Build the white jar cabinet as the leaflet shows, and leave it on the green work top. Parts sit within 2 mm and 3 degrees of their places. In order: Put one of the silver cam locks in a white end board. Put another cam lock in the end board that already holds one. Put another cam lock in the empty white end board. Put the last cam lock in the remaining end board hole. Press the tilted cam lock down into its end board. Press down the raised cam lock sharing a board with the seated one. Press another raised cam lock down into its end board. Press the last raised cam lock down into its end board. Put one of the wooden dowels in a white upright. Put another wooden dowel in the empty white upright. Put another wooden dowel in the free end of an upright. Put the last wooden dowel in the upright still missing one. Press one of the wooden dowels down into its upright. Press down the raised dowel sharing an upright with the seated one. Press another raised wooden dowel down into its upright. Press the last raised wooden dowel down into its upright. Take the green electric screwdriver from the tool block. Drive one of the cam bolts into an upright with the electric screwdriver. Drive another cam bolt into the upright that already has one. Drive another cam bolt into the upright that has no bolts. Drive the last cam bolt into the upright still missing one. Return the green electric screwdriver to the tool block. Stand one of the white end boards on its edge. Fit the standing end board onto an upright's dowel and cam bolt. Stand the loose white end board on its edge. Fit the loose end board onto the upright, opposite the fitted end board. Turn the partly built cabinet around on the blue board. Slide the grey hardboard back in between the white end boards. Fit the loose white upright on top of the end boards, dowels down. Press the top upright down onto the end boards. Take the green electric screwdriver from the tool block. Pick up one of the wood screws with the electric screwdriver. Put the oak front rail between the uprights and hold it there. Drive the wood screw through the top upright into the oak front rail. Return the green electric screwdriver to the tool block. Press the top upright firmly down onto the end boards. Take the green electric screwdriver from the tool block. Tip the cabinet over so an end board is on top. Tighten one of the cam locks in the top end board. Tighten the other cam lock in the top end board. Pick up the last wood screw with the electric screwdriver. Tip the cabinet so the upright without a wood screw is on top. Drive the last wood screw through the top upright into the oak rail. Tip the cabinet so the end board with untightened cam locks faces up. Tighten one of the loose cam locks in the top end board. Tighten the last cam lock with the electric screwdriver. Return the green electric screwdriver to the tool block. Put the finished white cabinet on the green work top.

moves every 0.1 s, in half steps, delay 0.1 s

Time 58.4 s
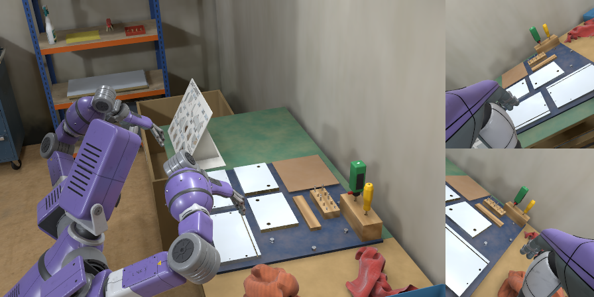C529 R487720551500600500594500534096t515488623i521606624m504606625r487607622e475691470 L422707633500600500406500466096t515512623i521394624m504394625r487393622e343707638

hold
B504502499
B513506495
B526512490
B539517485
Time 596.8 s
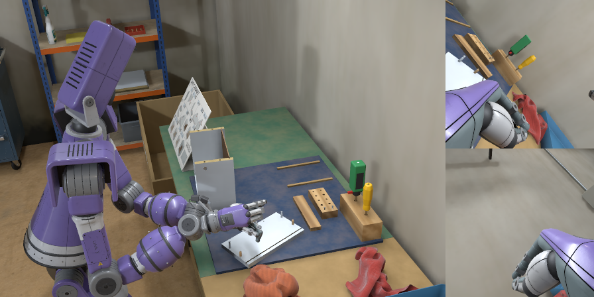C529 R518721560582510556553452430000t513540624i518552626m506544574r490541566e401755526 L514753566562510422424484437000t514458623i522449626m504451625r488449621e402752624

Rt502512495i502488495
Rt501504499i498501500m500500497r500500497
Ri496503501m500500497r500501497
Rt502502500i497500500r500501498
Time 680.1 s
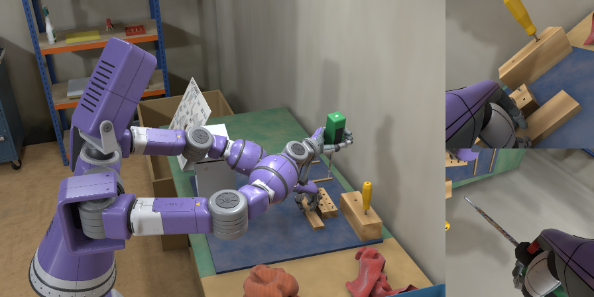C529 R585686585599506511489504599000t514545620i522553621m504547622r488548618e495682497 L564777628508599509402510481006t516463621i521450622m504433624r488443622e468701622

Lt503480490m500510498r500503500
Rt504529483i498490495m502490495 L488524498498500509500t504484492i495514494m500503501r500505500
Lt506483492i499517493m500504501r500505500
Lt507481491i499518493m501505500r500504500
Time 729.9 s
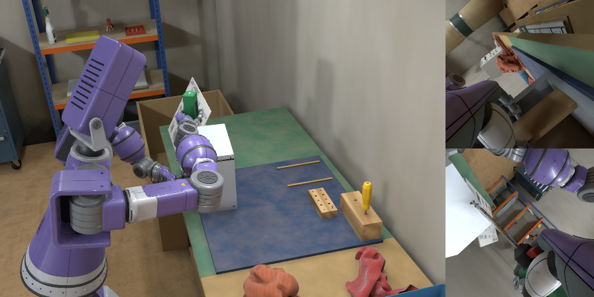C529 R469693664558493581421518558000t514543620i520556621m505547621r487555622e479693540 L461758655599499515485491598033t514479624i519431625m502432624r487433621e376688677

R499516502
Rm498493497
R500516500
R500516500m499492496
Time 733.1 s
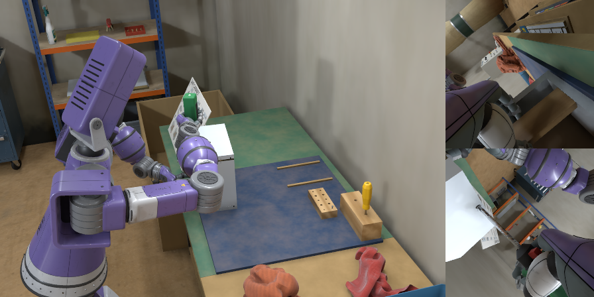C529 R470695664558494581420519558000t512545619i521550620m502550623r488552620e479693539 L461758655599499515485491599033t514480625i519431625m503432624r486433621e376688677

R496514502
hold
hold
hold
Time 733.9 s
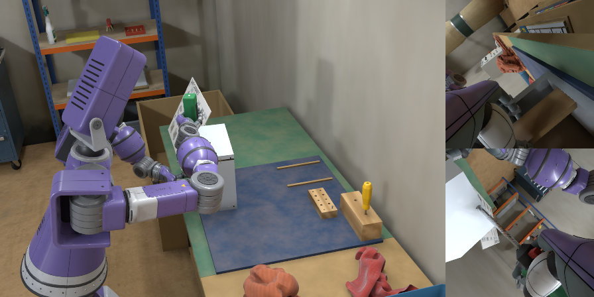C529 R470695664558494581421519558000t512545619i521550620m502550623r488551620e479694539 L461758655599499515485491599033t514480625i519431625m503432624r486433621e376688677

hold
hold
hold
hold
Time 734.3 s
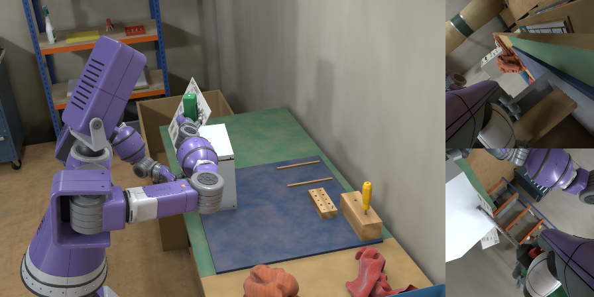C529 R470696664558494581421519558000t512545619i521550620m502550623r488551620e479694539 L461758655599499515485491599033t514480625i519431625m503432624r486433621e376688677

hold
hold
hold
hold
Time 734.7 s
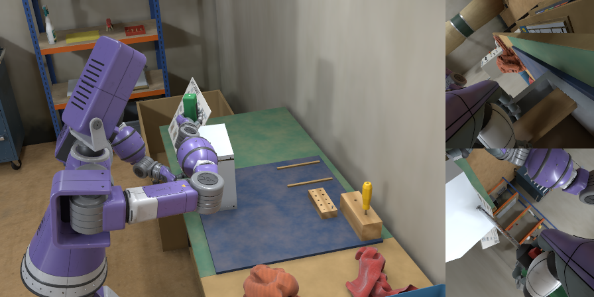C529 R470696664558494581421519558000t512545619i521550620m502550623r488551620e479694539 L461758655599499515485491599033t514480625i519431625m503432624r486433621e376688677

hold
hold
hold
hold
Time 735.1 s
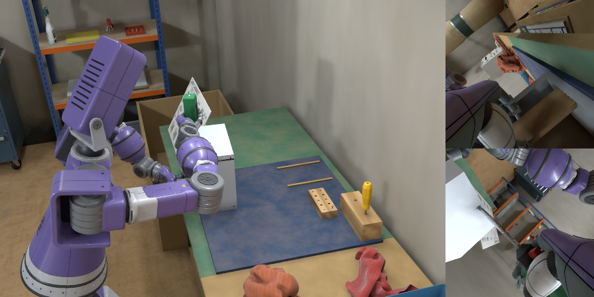C529 R470696664558494581421519558000t512545619i521550620m502550623r488551620e479694539 L461758655599499515485491599033t514480625i519431625m503432624r486433621e376688677

hold
hold
hold
hold
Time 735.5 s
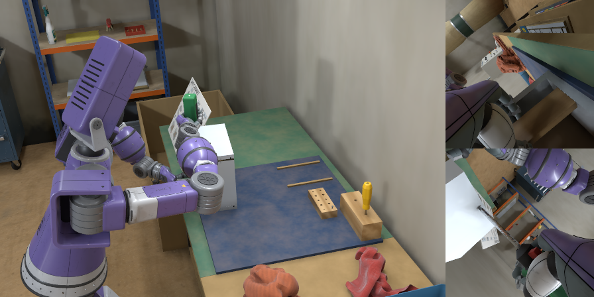C529 R470696664558494581421519558000t512545619i521550620m502550623r488551620e479694539 L461758655599499515485491599033t514480625i519431625m503432624r486433621e376688677

hold
hold
hold
hold
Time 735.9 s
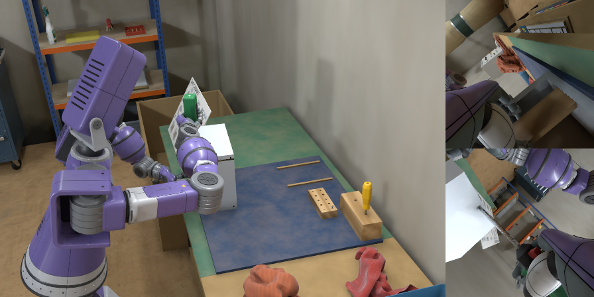C529 R470696664558494581421519558000t512545619i521550620m502550623r488551620e479694539 L461758655599499515485491599033t514480625i519431625m503432624r486433621e376688677

hold
R497514503
hold
R496516502
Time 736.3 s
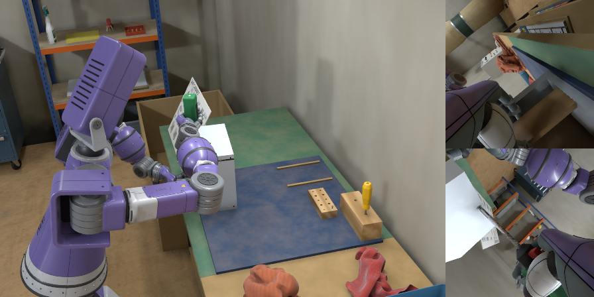C529 R470696664558494581421519558000t512545619i521550620m502550623r488551620e479694539 L461758655599499515485491599033t514480625i519431625m503432624r486433621e376688677

R496518502
hold
R497518503
hold
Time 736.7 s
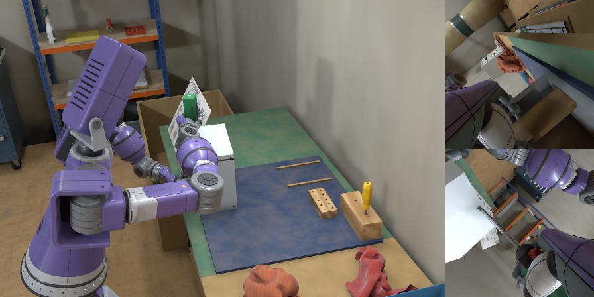C529 R470696664558494582420519558000t512545619i521550620m502550623r488551620e479694539 L461757655599499515485491599033t514480625i519431625m503432624r486433621e376688677

hold
hold
hold
hold
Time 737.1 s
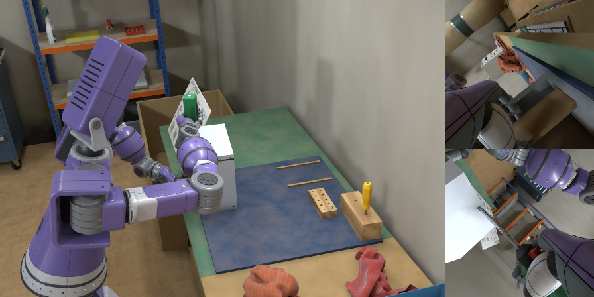C529 R470696664557494582420519557000t512545619i521550620m502550623r488551620e479694539 L461757655599499514486491599033t514480625i519431625m503432624r486433621e376688677

hold
hold
hold
hold
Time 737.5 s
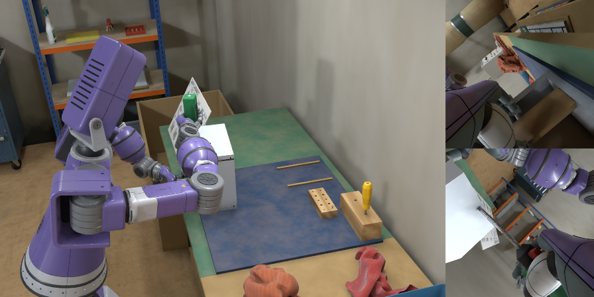C529 R470696664557494582420519557000t512545619i521550620m502550623r488551620e479694539 L461757655599499514486491599033t514480625i519431625m503432624r486433621e376688677

hold
hold
hold
Lt505448475i501534485m501511497
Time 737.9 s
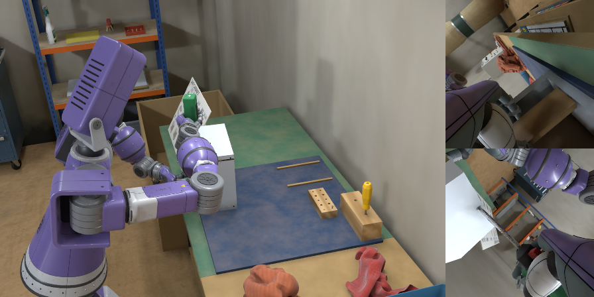C529 R470696664557494582420519557000t512545619i521550620m502550623r488551620e479694539 L461757655599499514486491599033t514480625i519431625m503432624r486434621e376688677

hold
hold
hold
hold
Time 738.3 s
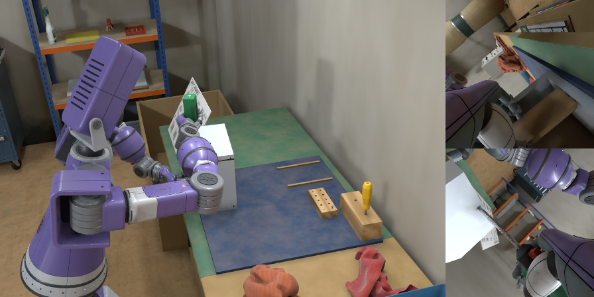C529 R470696664557494582420519557000t512545619i521550620m502550623r488551620e479694539 L461757655599499514486491599033t514480625i520431625m503432624r486434621e376688677

hold
hold
hold
hold
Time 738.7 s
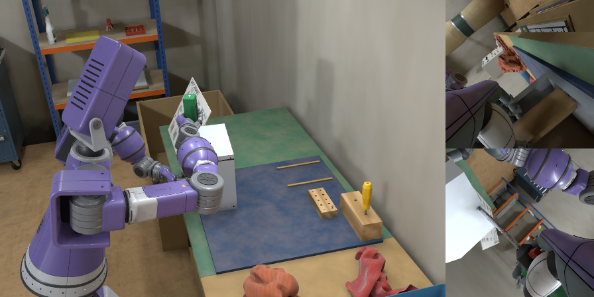C529 R470696664557494582420519557000t512545619i521550620m502550623r488551620e479694539 L461757655599499514486491599033t514480625i520431625m503432624r486434621e376688677

hold
hold
hold
hold
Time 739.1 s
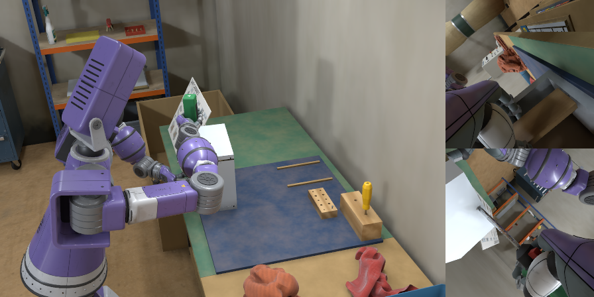C529 R469696664557494582420519557000t512545619i521550620m502550623r488551620e479694539 L461757655599499514486492599033t514480625i520431625m503432624r486434621e376688677

hold
hold
L499506502
hold
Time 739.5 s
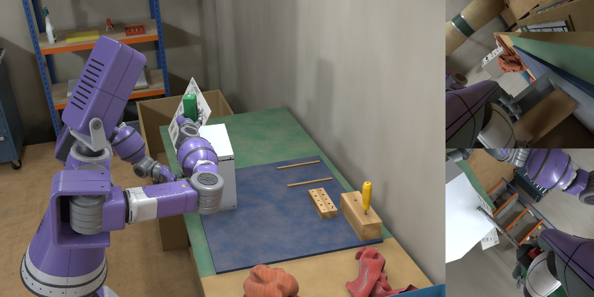C529 R469696664557494582420519557000t512545619i521550620m502550623r488551620e479694539 L461757655599499514486492599033t514480625i520431625m503432624r486434621e376688677

hold
hold
hold
hold
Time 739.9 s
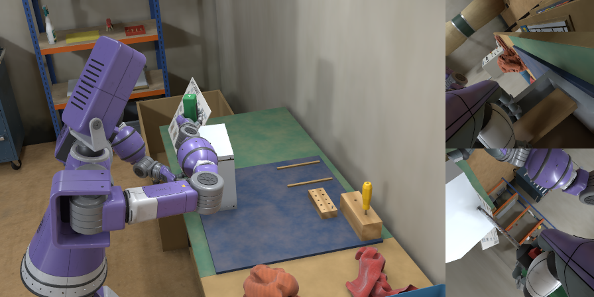C529 R470696664557494582420519557000t512546619i521550620m502550623r488551620e479694539 L461757654599499514486492599033t514480625i520431625m503432624r486434621e376688677

hold
hold
hold
hold
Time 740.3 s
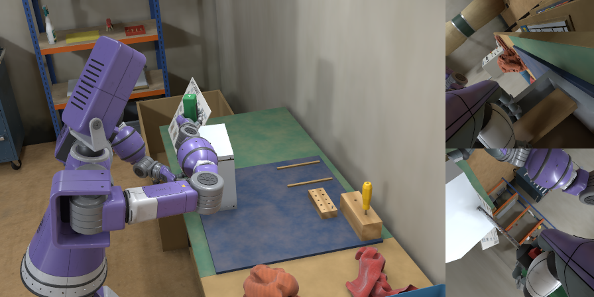C529 R469696664557494582420519557000t512546619i521550620m502550623r488551620e479694539 L461757654599499514486492599033t514480625i520431625m503432624r486434621e376688677

hold
hold
hold
hold
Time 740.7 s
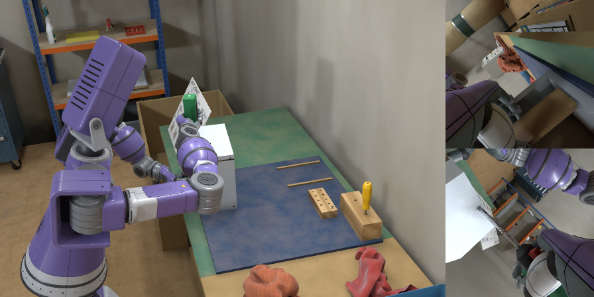C529 R469696664557494582420519557000t512546619i521550620m502550623r488551620e479694539 L461757654599499514486492599033t514480625i520431625m503432624r486434621e376688677

hold
hold
Lt506447474i500533485
hold
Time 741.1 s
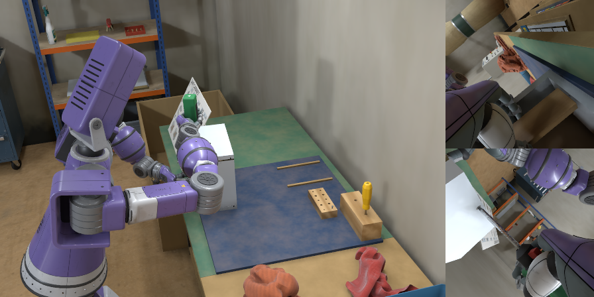C529 R469696664557494582420519557000t512546619i521550620m502550623r488551620e479694539 L461757654599499514486492599033t514480625i520432625m503432624r486434621e376688677

hold
hold
hold
hold
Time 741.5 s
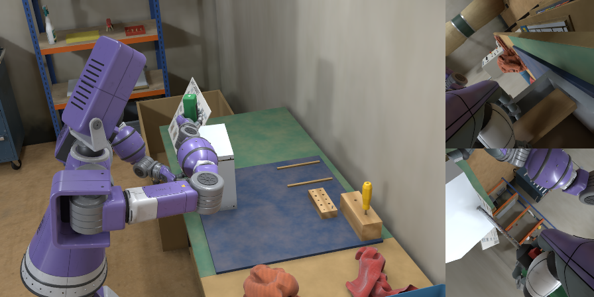C529 R470696664557494582420519557000t512546619i521550620m502550623r488551620e479694539 L461757654599499514486491599033t513480625i519432625m503432624r486434621e376688677

hold
hold
L499506502500492500500
L499506502500490500500
